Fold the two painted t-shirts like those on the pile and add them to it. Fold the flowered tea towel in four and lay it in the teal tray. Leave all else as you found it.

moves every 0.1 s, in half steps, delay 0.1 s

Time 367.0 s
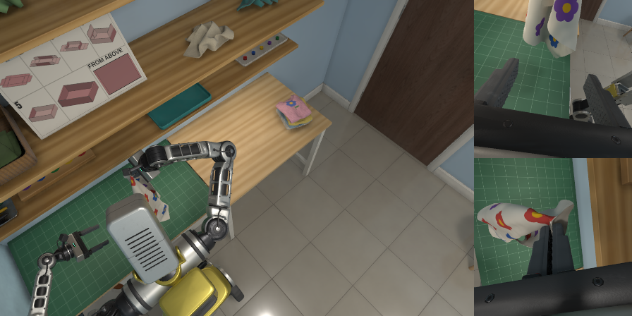C560 R393759384439579508439447559002e480755406 L349814341570538560565500424077e322797237

R500500500502500500500
hold
hold
hold
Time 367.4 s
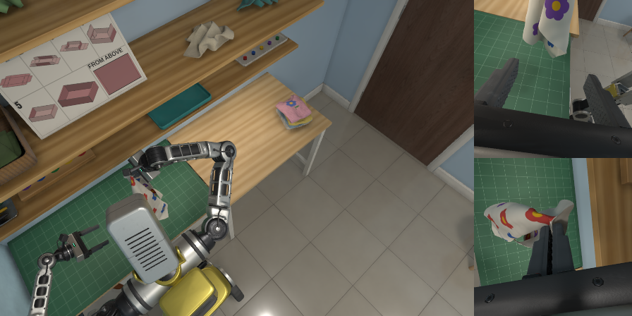C560 R393759384439579508439447559002e480755406 L349814341570538560565500424077e322797237

hold
hold
hold
hold
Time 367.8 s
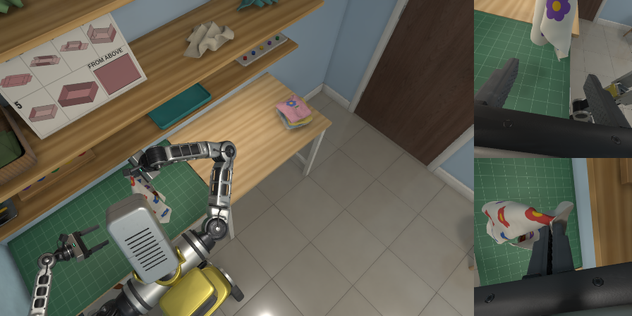C560 R393759384439579508439447559002e480755406 L349814341570538560565500424077e322797237

hold
hold
hold
hold
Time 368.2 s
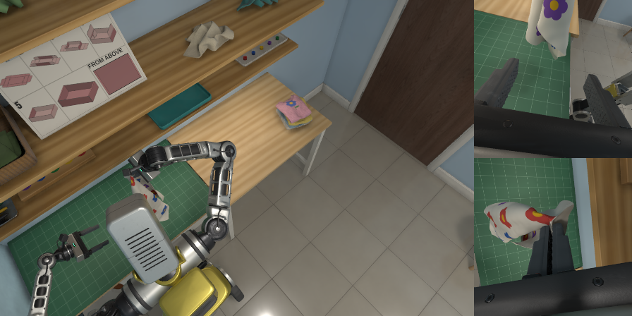C560 R392759384439579508439447559002e480755406 L349814341570538560565500424077e322797237

hold
hold
hold
hold
